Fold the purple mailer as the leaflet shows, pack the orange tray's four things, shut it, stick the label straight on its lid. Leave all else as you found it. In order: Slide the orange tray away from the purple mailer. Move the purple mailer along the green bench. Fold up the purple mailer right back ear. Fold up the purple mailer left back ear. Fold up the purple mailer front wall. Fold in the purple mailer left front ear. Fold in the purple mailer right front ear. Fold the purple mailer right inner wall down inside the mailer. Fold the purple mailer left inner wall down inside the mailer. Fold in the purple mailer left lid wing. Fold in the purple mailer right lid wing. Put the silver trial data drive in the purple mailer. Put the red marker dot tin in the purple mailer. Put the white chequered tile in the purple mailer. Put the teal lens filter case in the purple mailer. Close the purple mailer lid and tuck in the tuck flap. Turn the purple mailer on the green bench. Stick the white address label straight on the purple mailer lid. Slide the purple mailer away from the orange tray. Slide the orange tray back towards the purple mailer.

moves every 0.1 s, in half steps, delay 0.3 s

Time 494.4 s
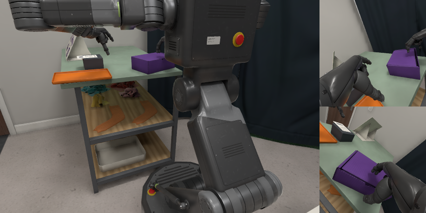C526 R506554542479596517435473571076t515501624i524592625m506592625r490540566l479539560e603490546 L433540516540583540491547412072t515512623i515395624m506456575r490460566l479461559e413501400

R448524467527512516500e399556492 L424488483529552512500e488534558
R455522472522510515500 L420492481529554512500e492548579
R477510484 L427494481525548510500e496550589
R498502497504502502500 L437492484523544509500e503544603
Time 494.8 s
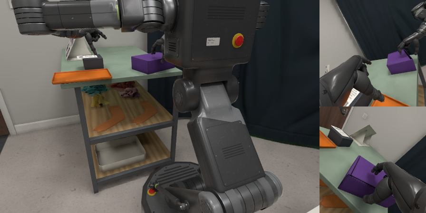C526 R498557537473591532442458570076t515501624i524592625m506592625r490540566l479539560e590495546 L421538514546579541466558426072t515512623i515395624m506456575r490460566l479461559e412503404

L458496487515534509500e506532589
hold
L501500497
hold
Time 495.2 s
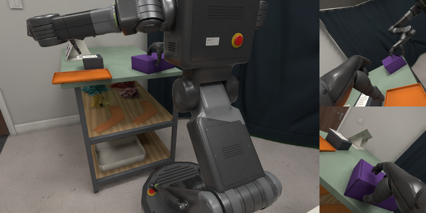C526 R493559534470587540448450569076t515501624i524592625m506592625r490540566l479539560e579502545 L405536510555574539441567455072t515512623i515395624m506456575r490460566l479461559e411513422

hold
L503498501500500500500
R503498501
R504496499
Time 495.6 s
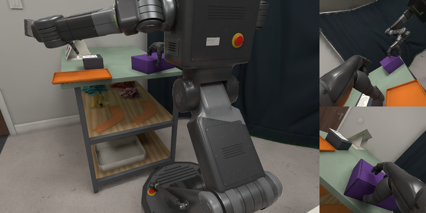C526 R493559534470587540448450569076t515501624i524592625m506592625r490540566l479539560e579502545 L404537509555574538439567458072t515512623i515395624m506456575r490460566l479461559e412514427

hold
hold
hold
hold
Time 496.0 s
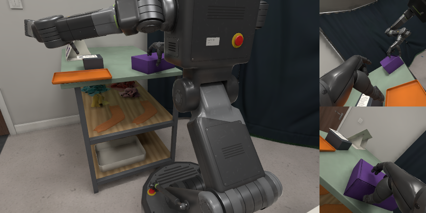C526 R493559534470587540447450569076t515501624i524592625m506592625r490540566l479539560e579502545 L404537510555574538439567458072t515512623i515395624m506456575r490460566l479461559e412515428

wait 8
R485502503
R468504509
R460504512500502500500
R463500513500504500500
R463498513500504500500
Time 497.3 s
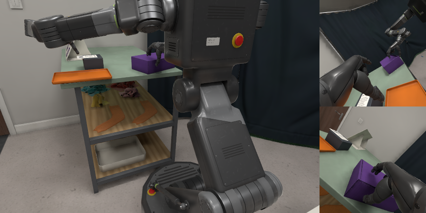C526 R491560535470587540447450569076t515501624i524592625m506592625r490540566l479539560e578502545 L404537509555574538439567458072t515512623i515395624m506456575r490460566l479461559e412515428

R462496515501504502500e467498490
R463496517501504502500t500502500
R464498519500504500500
R465498520500506500500
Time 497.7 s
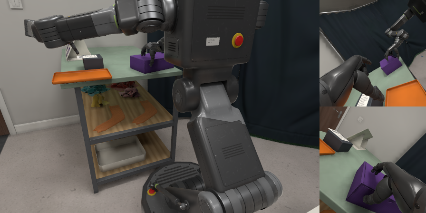C526 R482560538471587540449450570077t515500624i524592625m506592625r490540566l479539560e572504543 L404537509555574538439567458072t515512623i515395624m506456575r490460566l479461559e412515428

R467498522
R467496522501504502500t500501501
R470496524501506502500e473500489
R470498524e473498489
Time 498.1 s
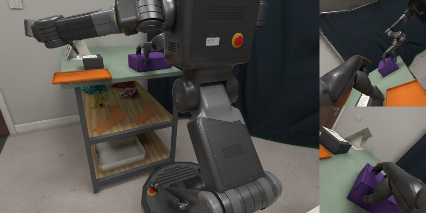C526 R474560542473587542452450572076t515501624i524592625m506592625r490540566l479539560e566504541 L404537510555574538439567458072t515512623i515395624m506456575r490460566l479461559e412515428

R470498527500504500500t501502500e476500489
R471498529500504500500
R472496530501506502500e481518489
R474496529e486532490
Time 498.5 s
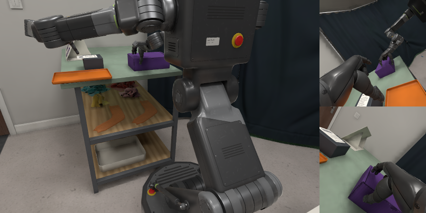C526 R467560547474587543454450573077t515501625i524592625m506592625r490540566l479539560e561505539 L404537509555574538439567458072t515512623i515395624m506456575r490460566l479461559e412515428

R475496531500504500500e488536489
R478498531500506500500e486538485
R479498533e486534485
R480498535501504502500e486532485
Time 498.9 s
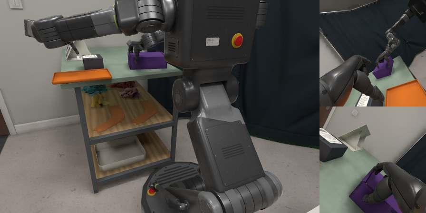C526 R461560554475587543456450575076t515502625i524592625m506592625r490540566l479539560e558508537 L404537509555574538439567458072t515512623i515395624m506456575r490460566l479461559e412515428

R481496534501504502500e486528485
R490498521t499501500e488518489
R499494506e494508494
R503484486e499508496
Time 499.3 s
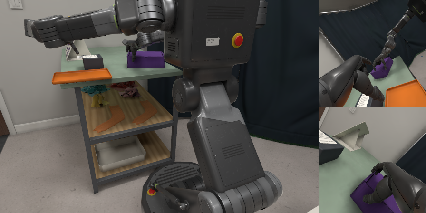C526 R455560562477587544459451577076t516502624i524592625m506592625r490540566l479539560e555517534 L404537509555574538439567458072t515512623i515395624m506456575r490460566l479461559e412515428

R507466474e501510497
R512436475t500499500e507488507
R518416481t500499500e510468515
R515436490
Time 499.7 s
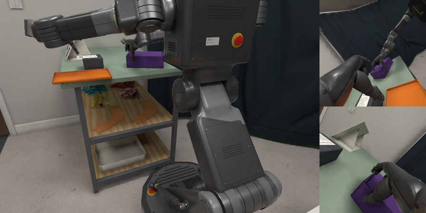C526 R454558562477587544460450577075t515502624i524592625m506592625r490540566l479539560e554518533 L404537510555574538439567458072t515512623i515395624m506456575r490460566l479461559e412514428

hold
hold
hold
hold
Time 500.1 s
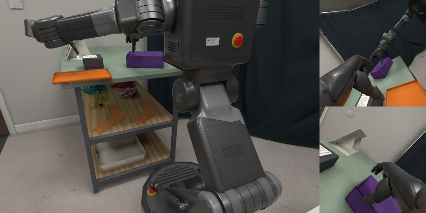C526 R457545558477587544460450577076t515501624i524592625m506592625r490540566l479539560e557514535 L404537509555574538439567458072t515512623i515395624m506456575r490460566l479461559e412515428

hold
R502496496
hold
hold
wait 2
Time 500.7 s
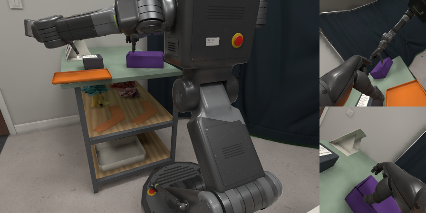C526 R457546558477587544460450577076t515501624i524592625m506592625r490540566l479539560e557514535 L404537510555574538439567458072t515512623i515395624m506456575r490460566l479461559e412515428

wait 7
B501502499
B503509496
R502498499 B505519493
B508529489
B511538485
B513545482
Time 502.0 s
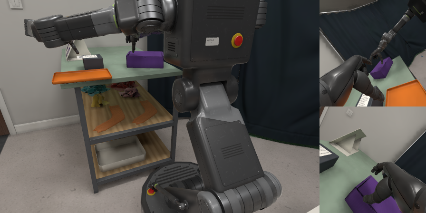C526 R457545559477587544460450577076t515501624i524592625m506592625r490540566l479539560e555514535 L404536510555575537438567458072t515512623i515395624m506456575r490460566l479461559e410515428

B514550480
B515553479
B516554478
B516553479
